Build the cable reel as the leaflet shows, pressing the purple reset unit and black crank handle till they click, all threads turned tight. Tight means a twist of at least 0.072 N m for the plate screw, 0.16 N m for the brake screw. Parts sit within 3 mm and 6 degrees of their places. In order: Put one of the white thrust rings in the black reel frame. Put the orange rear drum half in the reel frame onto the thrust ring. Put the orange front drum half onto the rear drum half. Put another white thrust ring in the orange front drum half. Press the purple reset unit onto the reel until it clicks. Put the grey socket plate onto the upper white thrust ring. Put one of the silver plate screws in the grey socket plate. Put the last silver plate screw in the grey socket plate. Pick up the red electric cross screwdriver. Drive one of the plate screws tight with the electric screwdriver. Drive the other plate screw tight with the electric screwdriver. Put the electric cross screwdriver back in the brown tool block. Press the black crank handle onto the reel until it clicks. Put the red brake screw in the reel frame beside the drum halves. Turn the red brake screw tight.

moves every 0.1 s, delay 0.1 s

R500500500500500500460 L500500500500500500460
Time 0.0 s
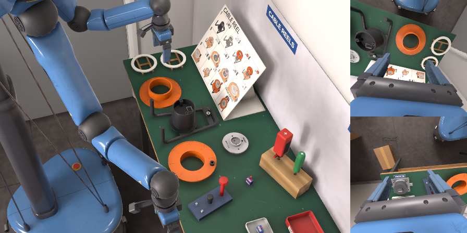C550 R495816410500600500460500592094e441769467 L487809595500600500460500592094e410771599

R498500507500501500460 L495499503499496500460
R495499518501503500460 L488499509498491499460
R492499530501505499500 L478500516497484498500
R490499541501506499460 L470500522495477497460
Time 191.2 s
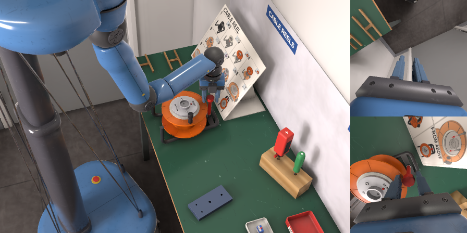C550 R536839560500600500600500503040e473782510 L417821662505599515406500534024e388785581

R502472493
R505467486
R508471476
R510479470
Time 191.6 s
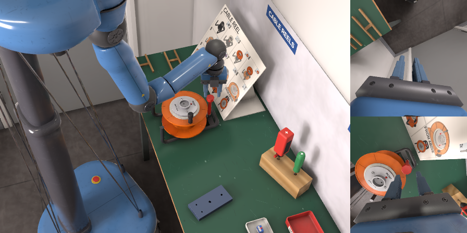C550 R538826554501600500600499503040e473782509 L417821662505599514406500534024e388785581

R509489473
R507496480
R504499490
hold
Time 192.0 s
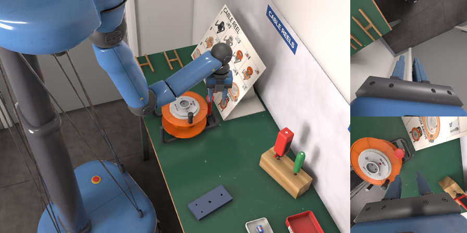C550 R541823545500600501600500503040e473783506 L417821662505599515406500534024e388785581

hold
R500500500
hold
hold
hold
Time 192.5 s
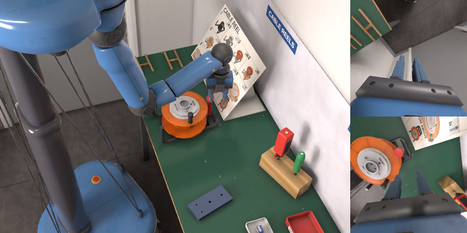C550 R541823545500600500600500503040e474783506 L417821662505599515406500534024e388785581

hold
hold
hold
hold
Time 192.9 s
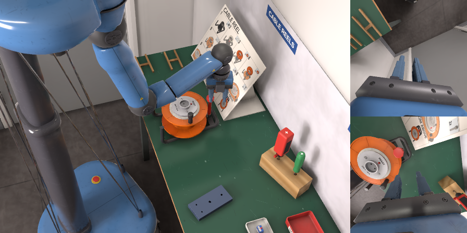C550 R541823545500600500600500503040e474783506 L417821662505599515406500534024e388785581

hold
hold
hold
hold
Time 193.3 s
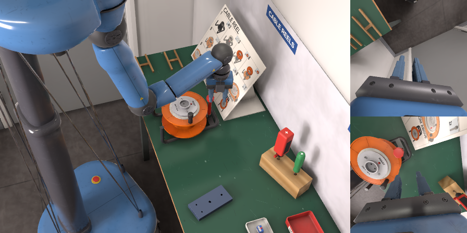C550 R541823545500600500600500503040e474783506 L417821662505599515406500534024e388785581

done
